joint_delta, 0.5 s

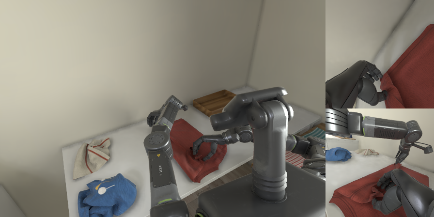R joints 67 57 -55 125 -104 41 -149, 472 -67 31, -9 57 -82, 80 53 29, 36, tips 15 21 124, 21 72 125, 4 72 125, -12 72 121, -28 74 109. L joints 105 -9 -81 28 42 -79 42, 760 50 33, -5 34 -94, -99 -15 0, 36, tips 15 -21 124, 21 -72 125, 4 -72 125, -13 -72 122, -28 -75 109. Torso joints 114. Base. Camera -69 292 675, 81 -28 -51, -35 -93 -5

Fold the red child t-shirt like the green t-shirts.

R557522520498547569500501t500500500i500500500m500500500r500500500l500500500 L518540506579527474532499t500501500i500500500m500499500r499500501l500500500 B500500500
